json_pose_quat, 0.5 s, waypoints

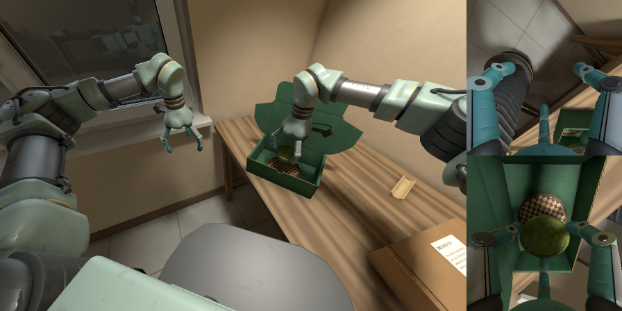R 559 -49 108, 0 0 -100, -72 69 0, 78, tips 0 -46 147, 41 23 146, -41 24 146. L 479 319 124, 0 0 -100, 94 34 0, 103, tips 0 60 146, 52 -30 147, -51 -29 146. Base. Camera 105 25 495, 68 20 -70, 29 -96 0
{"right": {"position": [0.559, -0.049, 0.108], "rotation": [0.002, 0.392, -0.920, 0.000], "gripper": 0.078, "thumb": [0.000, -0.046, 0.147], "index": [0.041, 0.023, 0.146], "middle": [-0.041, 0.024, 0.146]}, "left": {"position": [0.479, 0.319, 0.124], "rotation": [0.002, 0.573, 0.820, 0.000], "gripper": 0.103, "thumb": [0.000, 0.060, 0.146], "index": [0.052, -0.030, 0.147], "middle": [-0.051, -0.029, 0.146]}, "base": [0.000, 0.000, 0.000]}

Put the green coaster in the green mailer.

{"right": {"position": [0.562, -0.052, 0.038], "rotation": [0.001, 0.391, -0.920, 0.002], "gripper": 0.063, "thumb": [0.000, -0.036, 0.145], "index": [0.026, 0.015, 0.144], "middle": [-0.027, 0.015, 0.144]}, "left": {"rotation": [0.002, 0.569, 0.822, 0.000], "gripper": 0.104, "thumb": [0.000, 0.061, 0.147], "middle": [-0.052, -0.030, 0.146]}}
